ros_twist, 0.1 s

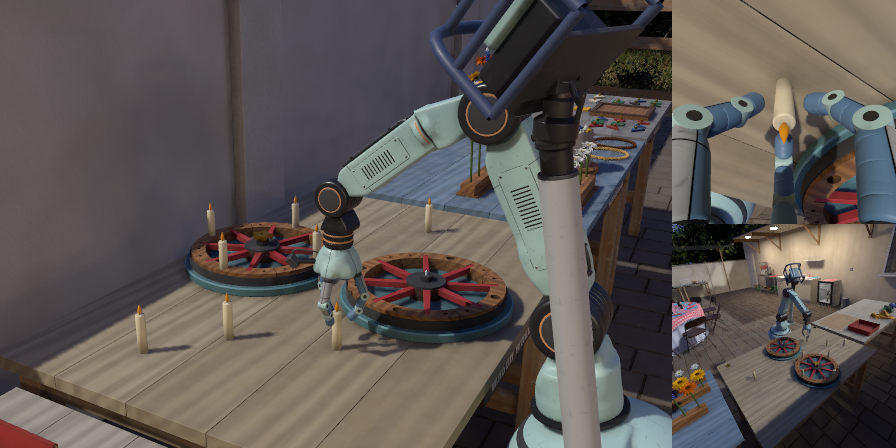R 414 -1 81, 0 1 -100, 0 -100 -1, 40, tips 0 -28 147, 24 14 146, -24 14 146. Base. Camera -212 1168 753, 45 -83 -34, -88 -48 1

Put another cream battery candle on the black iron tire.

twist: {linear: {x: 0.001, y: 0.000, z: -0.008}, angular: {x: 0.00, y: 0.00, z: 0.00}}
gripper: {position: 0.040}
thumb: {thumb_x: 0.000, thumb_y: 0.000, thumb_z: 0.000}
index: {index_x: 0.000, index_y: 0.000, index_z: 0.000}
middle: {middle_x: 0.000, middle_y: 0.000, middle_z: 0.000}
cmd_vel: {linear: {x: 0.000, y: 0.000}, angular: {z: 0.00}}
